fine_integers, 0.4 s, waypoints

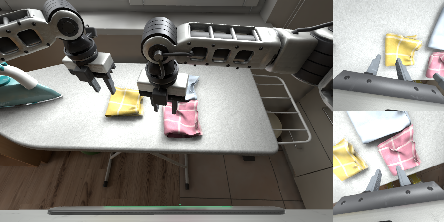R 362 3 956, -1 -4 -100, -21 -98 4, 42. L 434 191 958, 1 -6 -100, -21 -98 6, 43. Base. Head 0 57. Camera 110 0 1334, 54 0 -84, 0 -100 0
36219,304,95636,30826,-3223,-81,4236,43401,19087,95797,30631,-3280,181,4269,0,0,0,-6,9993

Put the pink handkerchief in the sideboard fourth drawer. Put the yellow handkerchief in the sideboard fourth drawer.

35870,2065,94254,30871,-1872,-30,4236,43366,19219,94318,30853,-605,45,4269,-5,-1,-3,-6,9983
